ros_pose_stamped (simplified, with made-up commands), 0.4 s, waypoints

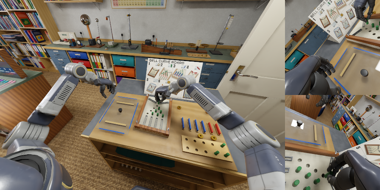R 616 7 97, 2 5 -100, 56 83 5, 1, tips 15 38 123, 24 57 126, 6 51 124, -10 43 56, -22 42 51. L 551 334 151, 0 0 -100, -91 42 0, 39, tips 15 -20 124, 21 -74 125, 4 -74 125, -12 -74 122, -28 -76 109. Base. Camera 118 20 563, 74 16 -65, 21 -98 0
right_pose: {position: {x: 0.6156, y: 0.0075, z: 0.0973}, orientation: {x: 0.293, y: 0.956, z: 0.027, w: 0.004}}
right_gripper: {position: 0.0008}
right_thumb: {thumb_x: 0.0149, thumb_y: 0.0383, thumb_z: 0.1233}
right_index: {index_x: 0.0241, index_y: 0.0575, index_z: 0.1256}
right_middle: {middle_x: 0.0064, middle_y: 0.0507, middle_z: 0.1242}
right_ring: {ring_x: -0.0105, ring_y: 0.0431, ring_z: 0.0557}
right_little: {little_x: -0.0219, little_y: 0.0420, little_z: 0.0506}
left_pose: {position: {x: 0.5510, y: 0.3340, z: 0.1508}, orientation: {x: -0.537, y: 0.844, z: 0.001, w: 0.000}}
left_gripper: {position: 0.0393}
left_thumb: {thumb_x: 0.0153, thumb_y: -0.0197, thumb_z: 0.1241}
left_index: {index_x: 0.0209, index_y: -0.0738, index_z: 0.1251}
left_middle: {middle_x: 0.0041, middle_y: -0.0742, middle_z: 0.1250}
left_ring: {ring_x: -0.0124, ring_y: -0.0743, ring_z: 0.1217}
left_little: {little_x: -0.0275, little_y: -0.0762, little_z: 0.1093}
base: {forward: 0.0000, left: 0.0000, turn_left: 0.000}

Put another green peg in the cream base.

right_pose: {position: {x: 0.6226, y: 0.0151, z: 0.0757}, orientation: {x: 0.294, y: 0.955, z: 0.029, w: 0.008}}
right_gripper: {position: 0.0006}
right_thumb: {thumb_x: 0.0160, thumb_y: 0.0461, thumb_z: 0.1206}
right_index: {index_x: 0.0219, index_y: 0.0489, index_z: 0.1225}
right_middle: {middle_x: 0.0066, middle_y: 0.0508, middle_z: 0.1243}
right_ring: {ring_x: -0.0102, ring_y: 0.0425, ring_z: 0.0559}
right_little: {little_x: -0.0214, little_y: 0.0417, little_z: 0.0508}
left_pose: {position: {x: 0.5506, y: 0.3334, z: 0.1513}, orientation: {x: -0.537, y: 0.844, z: 0.001, w: 0.000}}
left_gripper: {position: 0.0395}
left_thumb: {thumb_x: 0.0148, thumb_y: -0.0194, thumb_z: 0.1236}
left_index: {index_x: 0.0209, index_y: -0.0740, index_z: 0.1251}
left_middle: {middle_x: 0.0041, middle_y: -0.0740, middle_z: 0.1254}
left_ring: {ring_x: -0.0124, ring_y: -0.0741, ring_z: 0.1217}
left_little: {little_x: -0.0275, little_y: -0.0768, little_z: 0.1093}
base: {forward: -0.0001, left: -0.0001, turn_left: 0.000}
